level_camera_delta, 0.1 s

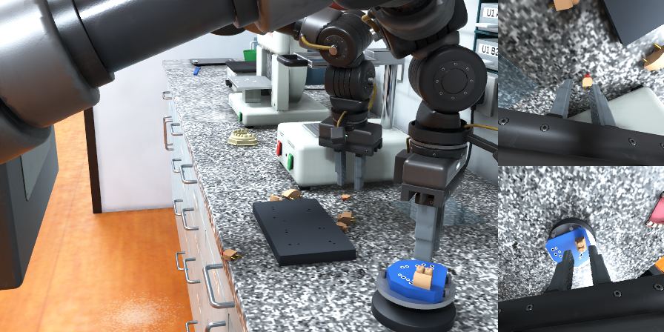R 219 316 633, 0 100 -1, -52 -1 -85, 23. L 199 384 1052, 8 99 14, -80 -2 59, 27. Camera 429, 0 32 95, 100 0 0

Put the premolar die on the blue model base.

R500500500 L496500514504476497500
